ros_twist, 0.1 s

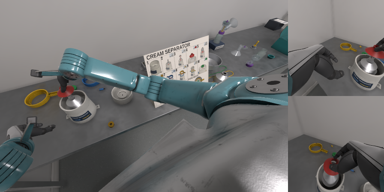R 582 22 215, 14 50 -86, 96 -27 0, 10, tips 15 30 124, 16 65 125, 6 45 63. L 476 141 173, 43 -44 -79, -71 -70 0, 22, tips 15 -21 124, 15 -73 126, 6 -43 74. Base. Head -39 54. Camera 114 -46 589, 46 -37 -80, -62 -78 0

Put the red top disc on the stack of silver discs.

right_twist: {linear: {x: -0.006, y: 0.001, z: -0.054}, angular: {x: -0.03, y: -0.03, z: 0.01}}
right_gripper: {position: 0.000}
right_thumb: {thumb_x: 0.000, thumb_y: 0.000, thumb_z: 0.000}
right_index: {index_x: 0.000, index_y: 0.000, index_z: 0.000}
right_middle: {middle_x: 0.000, middle_y: 0.000, middle_z: 0.000}
left_twist: {linear: {x: 0.000, y: 0.000, z: 0.000}, angular: {x: 0.00, y: 0.00, z: 0.00}}
left_gripper: {position: 0.022}
left_thumb: {thumb_x: 0.000, thumb_y: 0.000, thumb_z: 0.000}
left_index: {index_x: 0.000, index_y: 0.000, index_z: 0.000}
left_middle: {middle_x: 0.000, middle_y: 0.000, middle_z: 0.000}
cmd_vel: {linear: {x: 0.000, y: 0.000}, angular: {z: 0.00}}
head: {pan: 0.00, tilt: 0.00}
